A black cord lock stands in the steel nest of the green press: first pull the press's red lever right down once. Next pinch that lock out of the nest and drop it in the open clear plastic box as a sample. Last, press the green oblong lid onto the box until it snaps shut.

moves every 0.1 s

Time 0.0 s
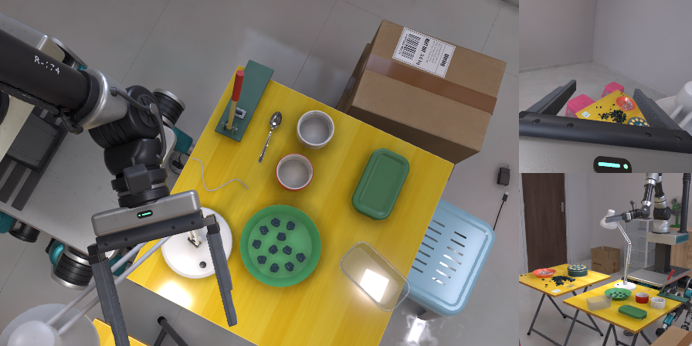C579 R473654227524521405403498475128e409565303

hold
R500499502501500500500
R499498506503499501500
R498495514508498502500
R497492523513496504500
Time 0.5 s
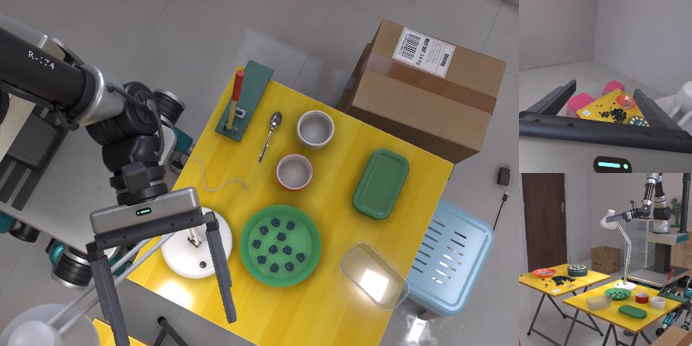C579 R473653228524524406403498475128e407564304

R495490531518494505500
R494490536520492506495
R494492537522491506500
R494495537522490506490
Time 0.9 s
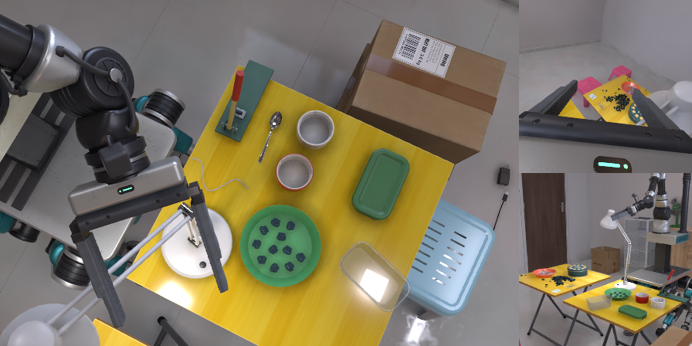C579 R471650238528543414405498468123e389558312

R497499535522489506500
R500503533522489506494
R505509531522489506500
R511515529523489507494
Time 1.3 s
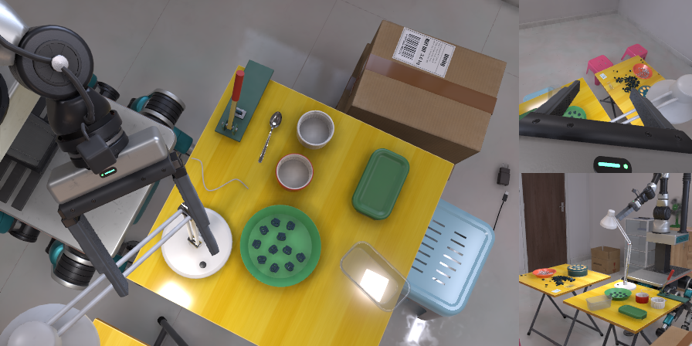C579 R470651249533564431410501457112e376556317

R518522528522489507500
R526531528522489507493
R533540529521488506500
R539548531519487506495
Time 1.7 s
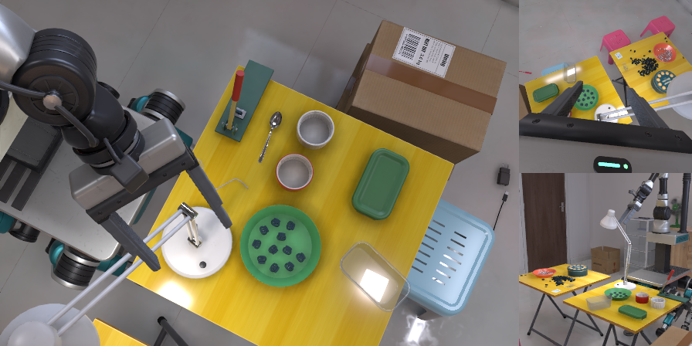C579 R477660258535581452415505447099e381557315

R542554532516486504500
R542557534513484503494
R539559536509482500500
R536559539505480498496
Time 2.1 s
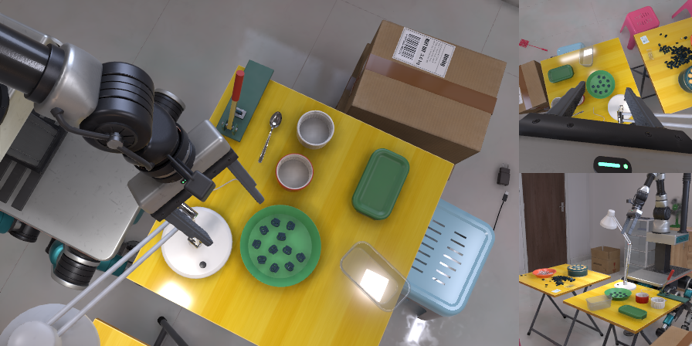C579 R490677268537588471424511435088e397560307

R530557541502479496500
R524553542500478495500
R517548542498477494496
R511542540497478493500e540517543
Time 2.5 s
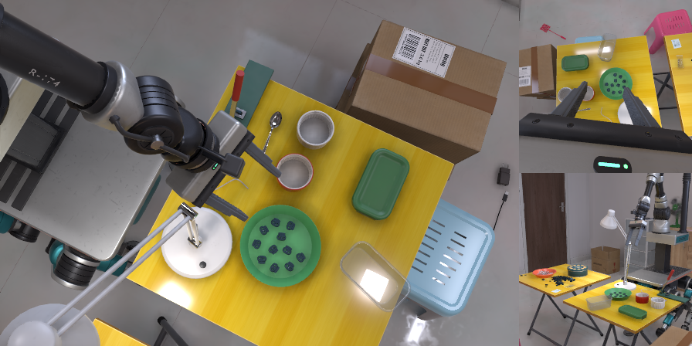C579 R499694280547586481442514420080e411565307

R506536538496478492497
R503532536495478492500
R501529535494478491497
R498528535493478491500
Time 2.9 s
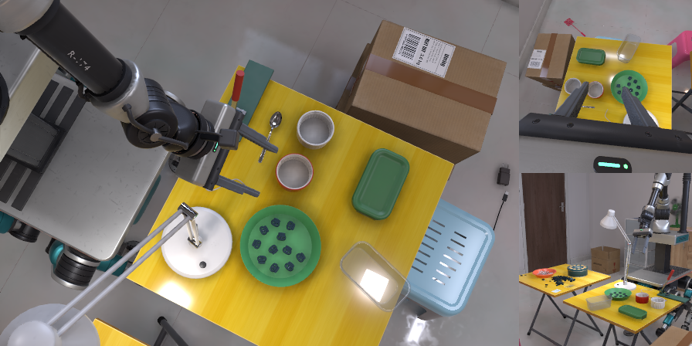C579 R501706292557582490464514408074e423571323

R496526535493478490500
R493524534493478490500
R491523534493477490495
R489522534493477491500
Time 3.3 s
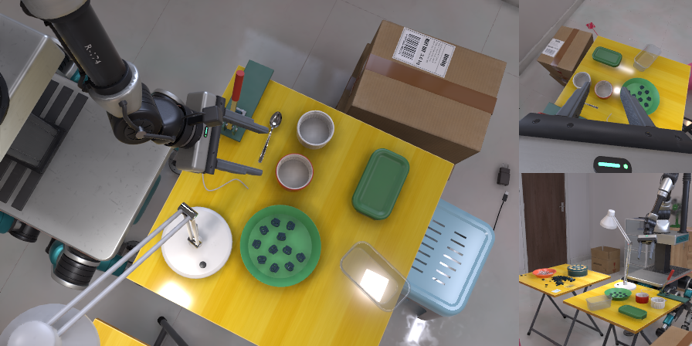C579 R499714303566575500489510401069e432580334

R488522534494477491500
R487521534494477491500
R485520534495477491495
R483519534495477491500e525539520
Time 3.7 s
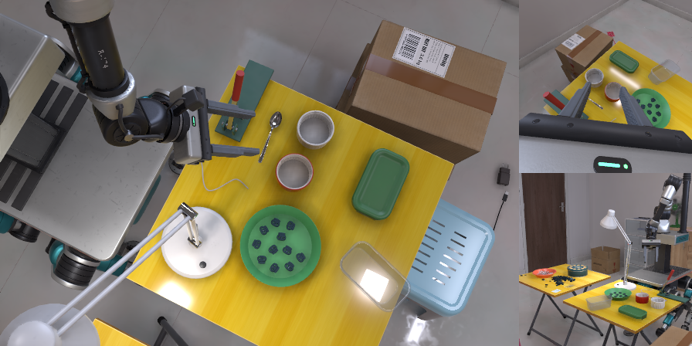C579 R495720314572569512514502401064e440591340

R482518534495477492500e521546531
R481517534495477492500e517553542
R480517534494477492496e511559550
R479517534495477492500e506564552
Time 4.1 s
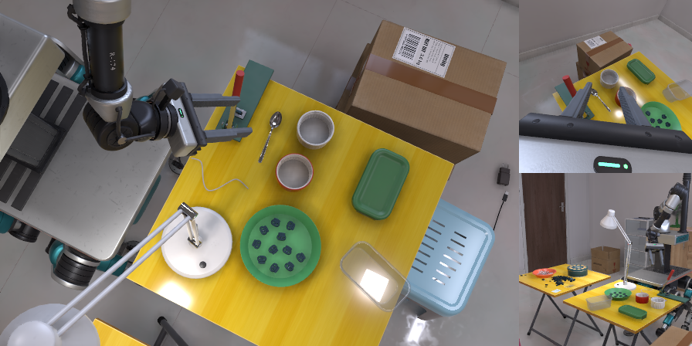C579 R490726325573563526538494408060e446606352

R479516534495477492500e500566551
R480516533495478492500e496564546
R482514530496480493500e492557541
R487512524497484495500e491546531
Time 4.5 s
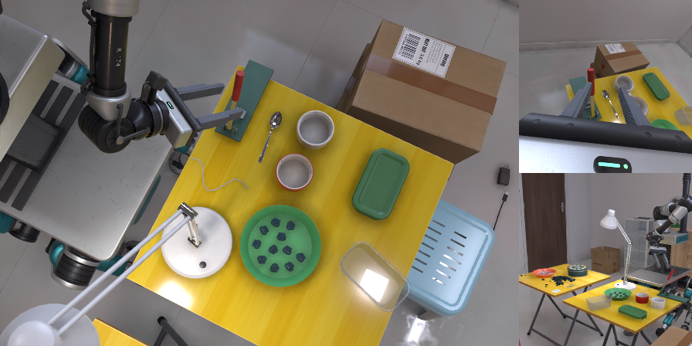C579 R483731335570560540558485420060e445626367

R492510518498488496500e492534523
hold
hold
R500501502
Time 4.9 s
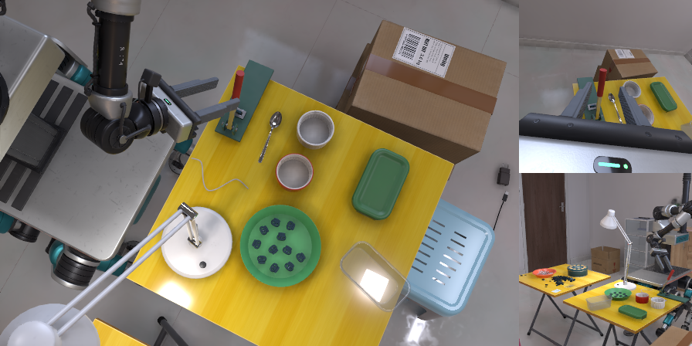C579 R481733339567558546566482427060e443634372

hold
hold
hold
R503503504500500500492e496502507
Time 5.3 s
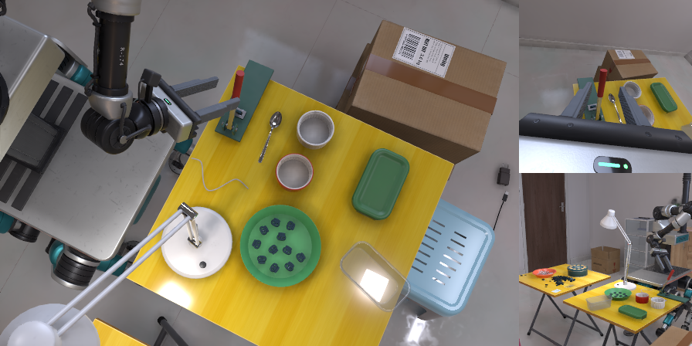C579 R481734340567558546566482427058e443634372

R507506509500500500475e492506511
R513512517e483514523
R518516522500500500492e480517525
R518515522
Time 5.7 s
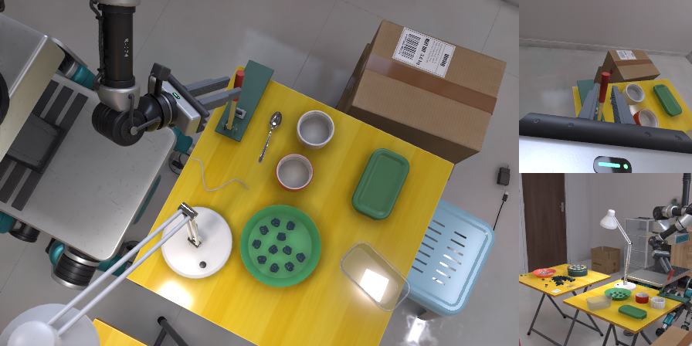C579 R486737345567558546566482427027e440638377

R515512518
R509508511
hold
hold
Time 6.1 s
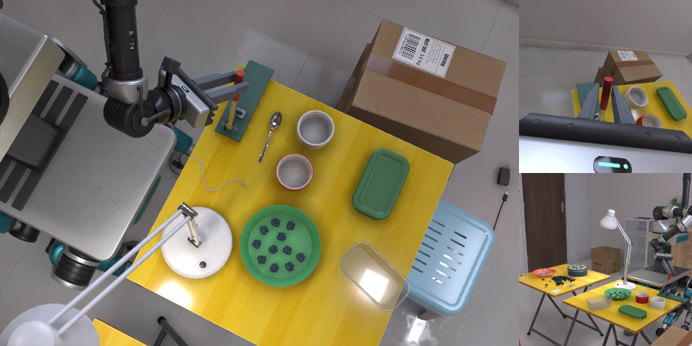C579 R488740348567558546566482427027e437639381

R501500501500500500473
hold
hold
hold
hold
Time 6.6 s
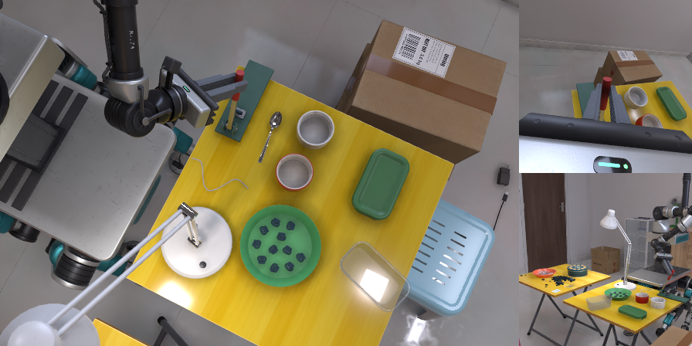C579 R489740349567558546566482427017e437639381

R500501503498500501500e492499508
R502503506495500502500e483499516
R504508511490500504500e469496528
R506512516486500507500e461491531
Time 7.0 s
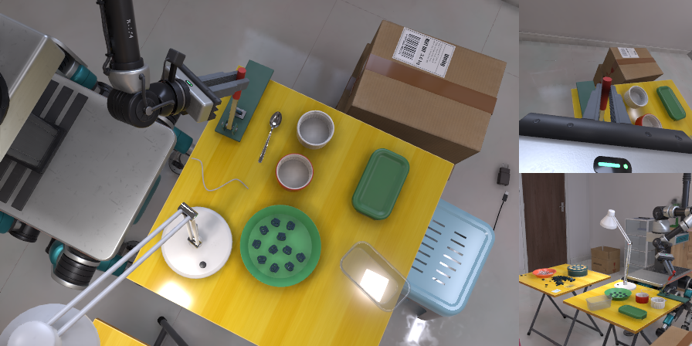C579 R490741351565563542566479428017e433639385

R508516520482500508500e457484531
R508519521480500509500e458481527
R508521521479500510500e462484521
R507523520478500510500e469486515
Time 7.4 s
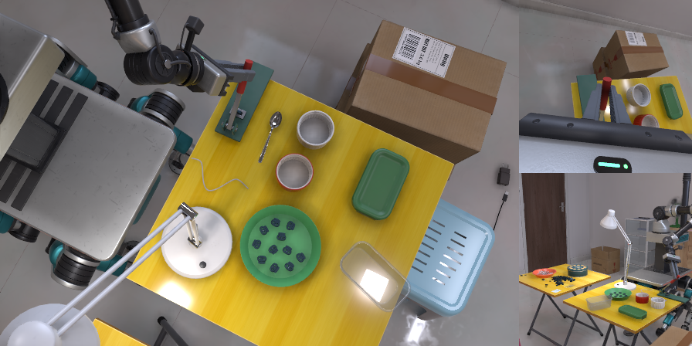C579 R493747357558577525569470434017e419633394

R507525518478500510500e476488511
R506526517478500510500e486489505
R505528515478499510500
R504529513478499511500
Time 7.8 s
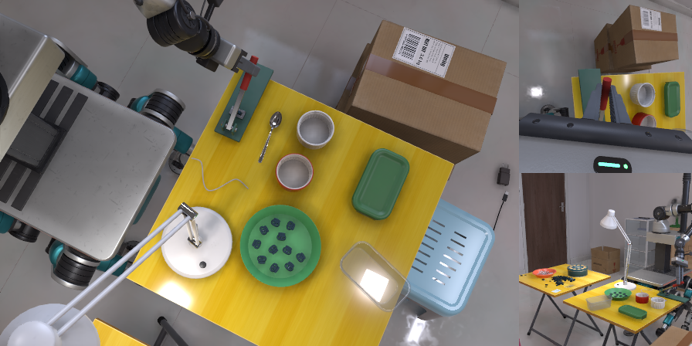C579 R495756362549587504573462442017e413629396

R502531511478499511500e532482477
R501531509479500511500
R502529507481500509500
R507524508483499507500
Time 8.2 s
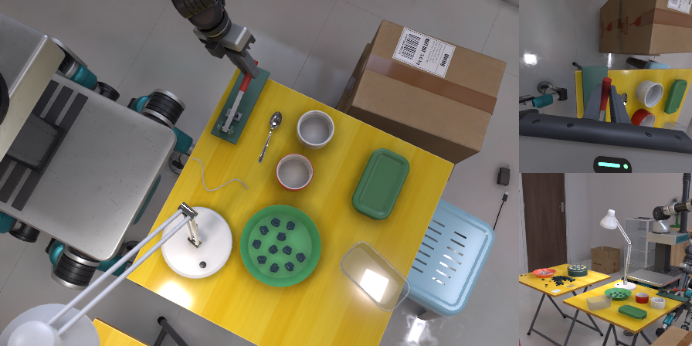C579 R494765364539590483577458452017e426623386

R510520509485499507500e563509441
R510520508486500507500
R507520506486500507500
R503517503489500506500
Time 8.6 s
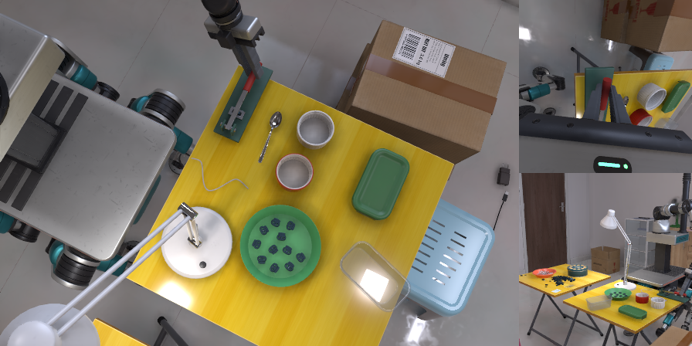C579 R497773366531588464581456461017e443629371

R501512502493499504500
hold
R501503502499499501500
hold
R501502502
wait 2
R501499502502499500500
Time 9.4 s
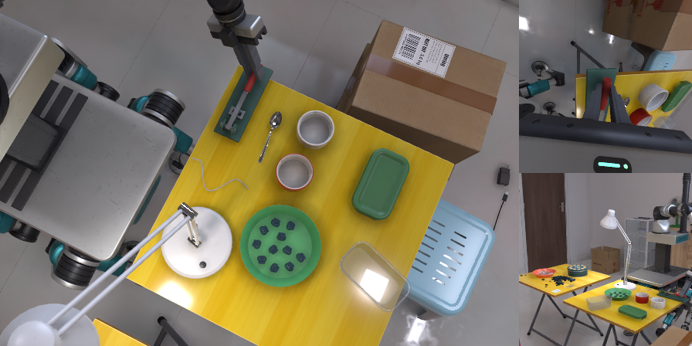C579 R497774366529587460582456462017e445634370

R501496502505499499500
R501488502510499496500
R501481501515498494500
R501477500517499492500
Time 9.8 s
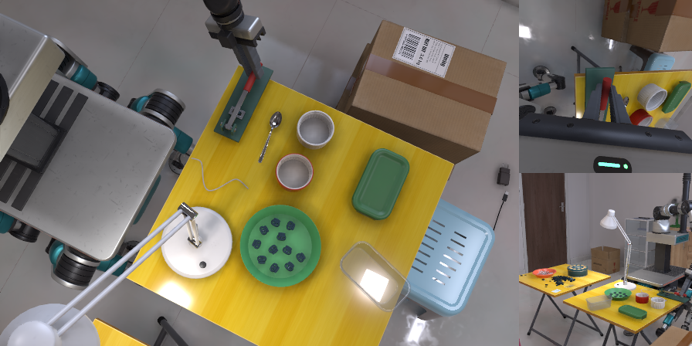C579 R497772366532589467580456459017e444628370

R500477498518499492500
R494483493516500494500
R493484491514501495500
R494480493512501495500e409544577
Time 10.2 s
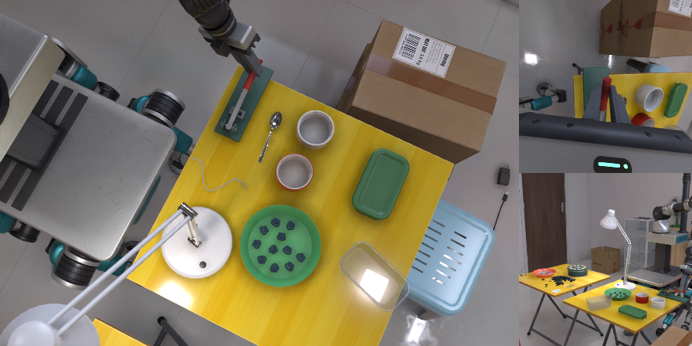C579 R496766365538591484578459453017e428624385

R498475497512501494500e426541555
R501472499514500492500
R500471496516500491500
R498470491519500490500
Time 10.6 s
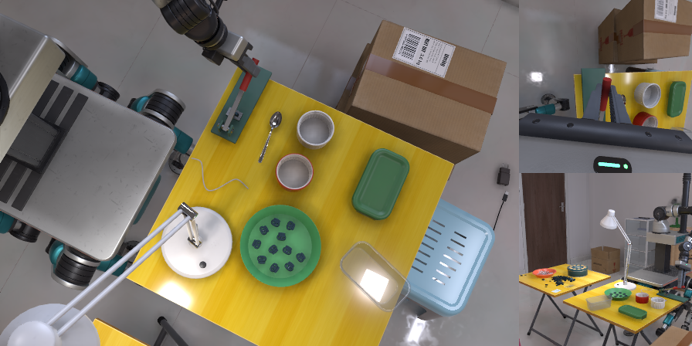C579 R495760363544590499575462445017e409636399

R497469489520500489500
R496471486520500489500
R495472484521501490500
R494474481521501490500
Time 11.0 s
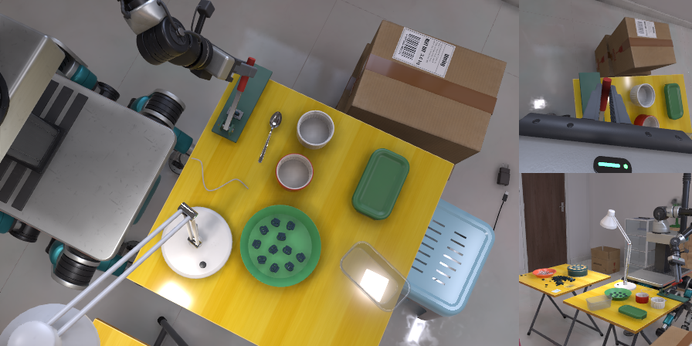C579 R493751360554582520571468437017e408641400

R493475479521501490500
R493478478520501490500
R492481478519501491500
R493485480516501492500
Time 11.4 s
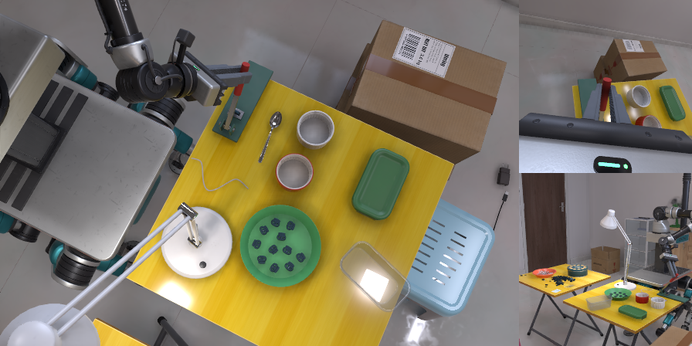C579 R490743354563568538568476430017e419646395

R495489484512501494528
R497494489
hold
R498499498501500500500
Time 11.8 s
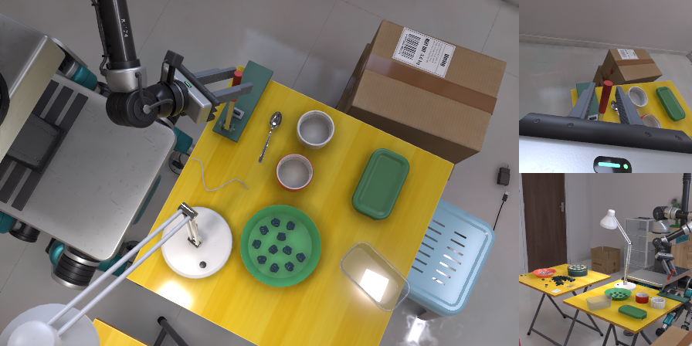C579 R489740350567560544566480428045e426650390

R499500499
hold
hold
hold
R496498497500502501500
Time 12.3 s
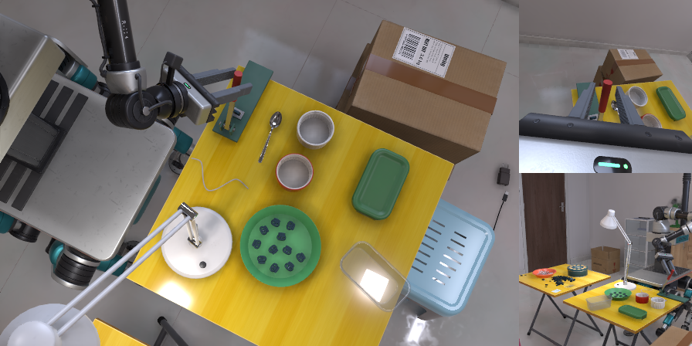C579 R489740349566560544566480428045e426650390

R490496492500503502500
R482496485499507505500
R476498479499511508500
R473502476498515511500
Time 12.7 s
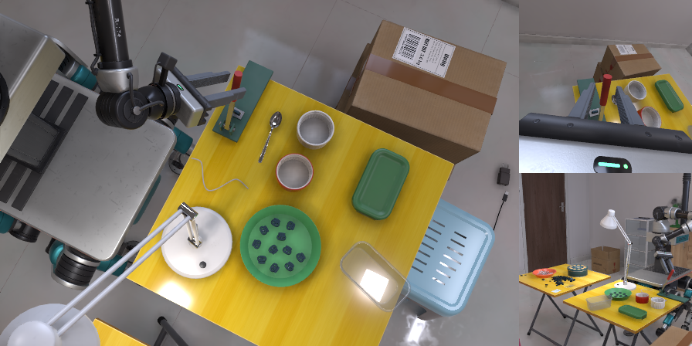C579 R485739346567563540562483424045e425647391

R472506476498518513500
R473510480498519515500
R475513484499519515496
R478517490499520515500
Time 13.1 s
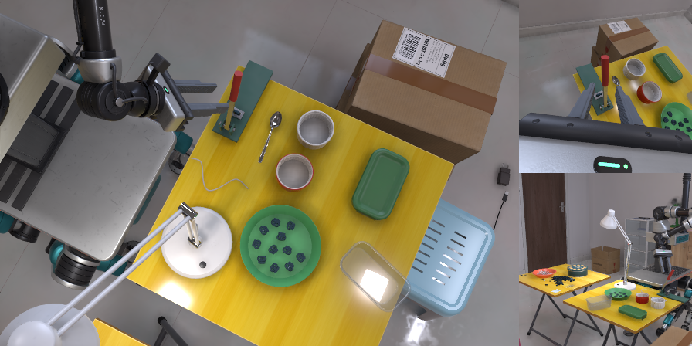C579 R476741339563573526548490413042e423639392

R481521496500520514490
R487525506501521513500
R493528515502521511491
R501529525502522507500
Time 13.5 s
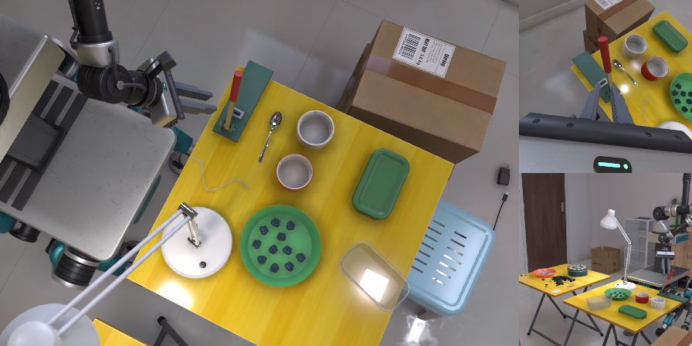C579 R472749339556581514529496404023e419632393

R507528530501523503495
R511525530500524499500
R512520525499524497500
R511516517498524496500
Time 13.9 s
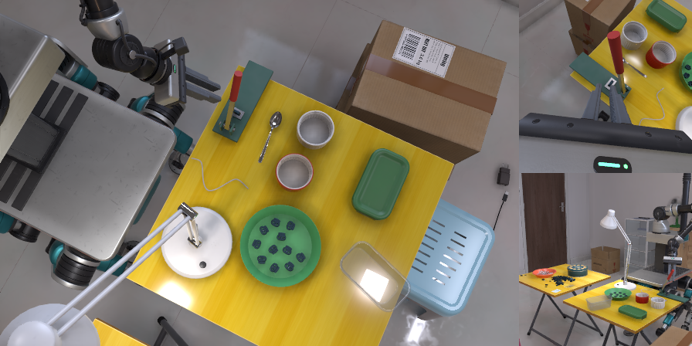C579 R475757348557582500504497400018e411630397

R509513510497524496500
R507511504497524496500
R505509499496524497500
R504508494496523498500
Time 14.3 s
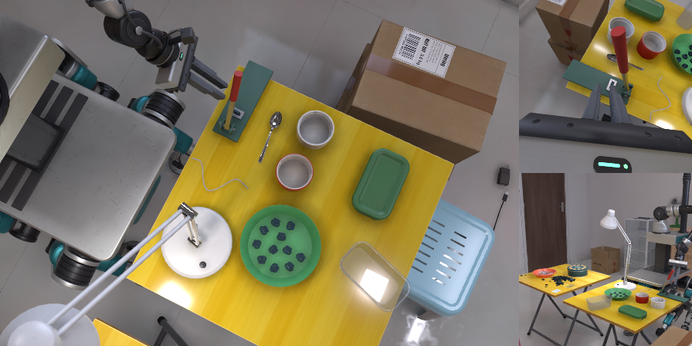C579 R477761350558579482478495403018e403633401

R504508490496521498500
R504509489497517499500
R504509491498512499500
R502507494
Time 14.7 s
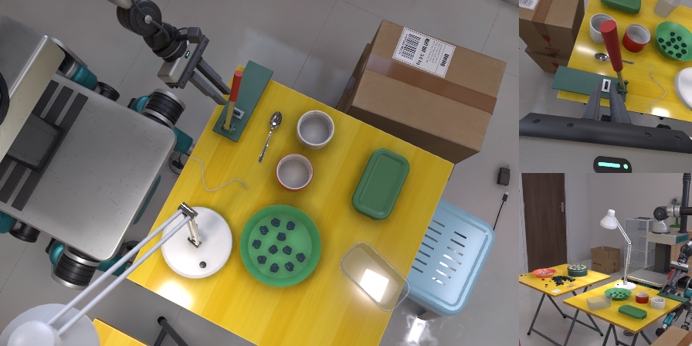C579 R479764347554578468458492409018e399638403

hold
hold
hold
hold
R503503498
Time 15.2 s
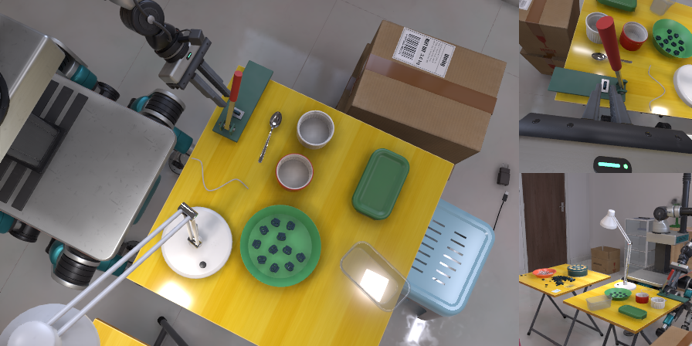C579 R479765346554577466456492411018e399639403

R506507496
R510513493
R513518492500501500500
R513519491
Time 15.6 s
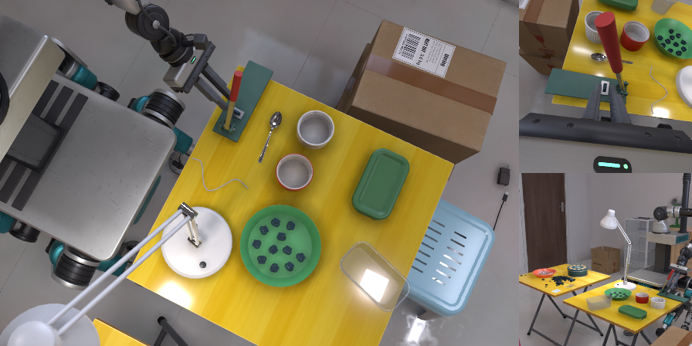C579 R481768345554577466456492411018e402643402

R512517493
R509513494
R507510496
R504507497
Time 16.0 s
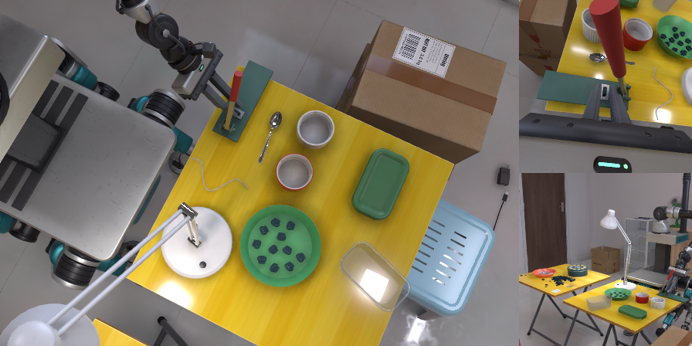C579 R485773343553577466455491411018e406647401

hold
R501501499
R501500500500500500482
hold
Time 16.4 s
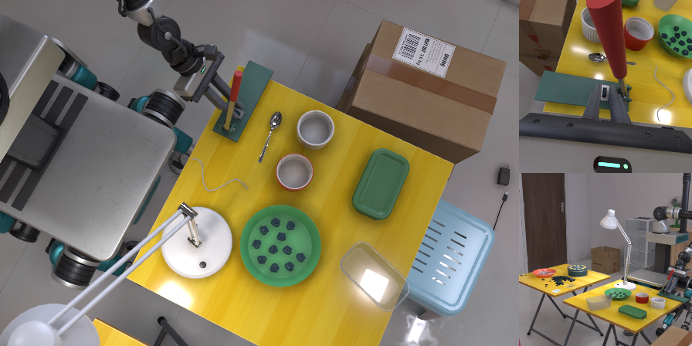C579 R485774342554577466455492411010e407648401

R500500500
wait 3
R499496500
R498492501
R495488503
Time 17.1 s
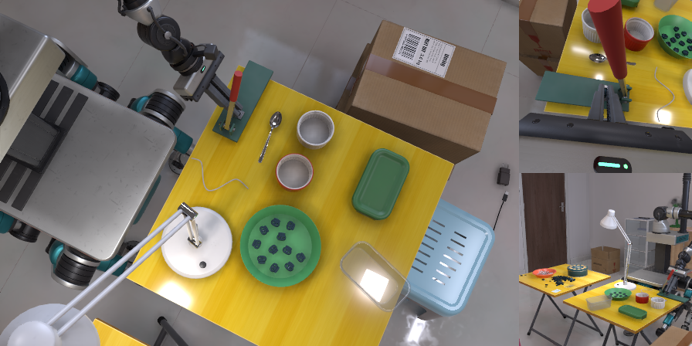C579 R485773342554577466455492411007e407648401

R490486505
R481484508501499500500
R471479506502499501500
R466472497504497501500
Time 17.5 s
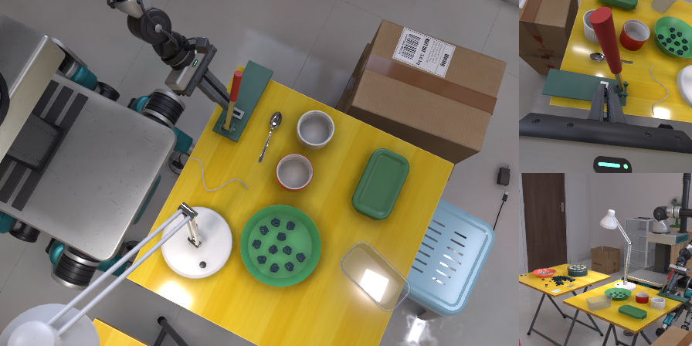C579 R480768344554578467456492411007e402642402

R467465483506496501500
R479462466507494501500e535449478
R494464453508494501500e558454465
R511470445508495501500e572463455
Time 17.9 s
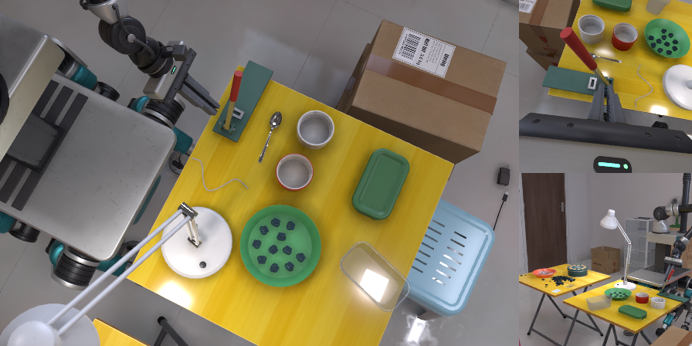C579 R473758338555580474460497408007e409627398

R524476442507496501500e574475447
R535481443506496501500e570481444
R542484444e563485440
R548486446503498500500e555487440
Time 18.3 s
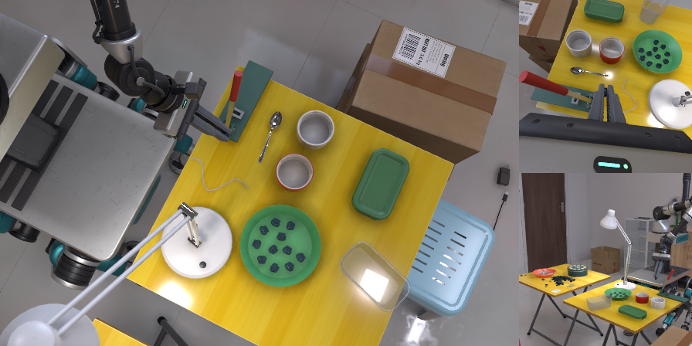C579 R482750318555582483465504406007e431620381

R551488446502498500500e548488440
R553489447502499500500e541490441
R554490448501499500500e535491442
R556490450
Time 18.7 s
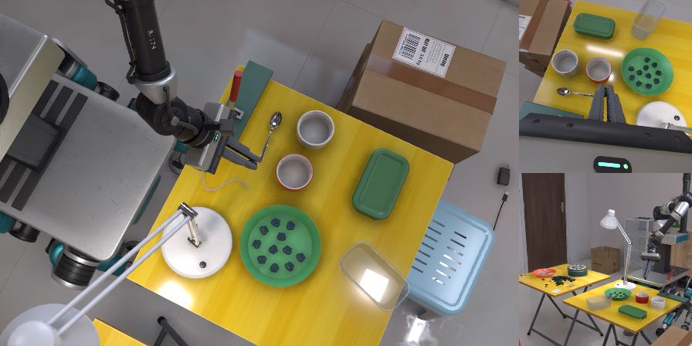C579 R498746302555583486466506406007e445617362

R557489451
R557490451499500499500
R557490451
R558490452498501499500
